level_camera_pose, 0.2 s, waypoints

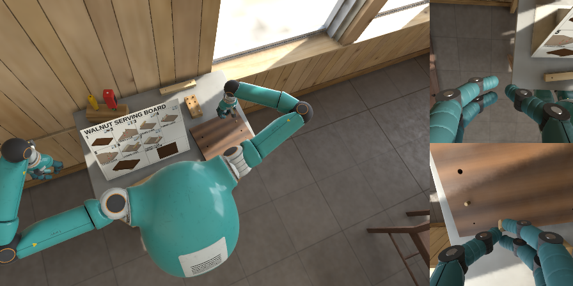R 171 1257 673, 0 100 1, -92 0 -38, 0, tips 0 -8 145, 12 9 147, -12 4 145. L -493 1050 291, 0 100 1, 92 0 38, 8, tips 0 13 146, 12 -12 147, -12 -12 147. Base. Camera 1359, 9 92 38, 100 -9 0
R543814418500600501408500462000t500500500i500500500m500500500 L377763323500600501592500538008t500500500i500500500m500500500 B500500500

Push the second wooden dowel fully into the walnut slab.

R554815412500600500408500462001t500504498i500493497 Lt500500501
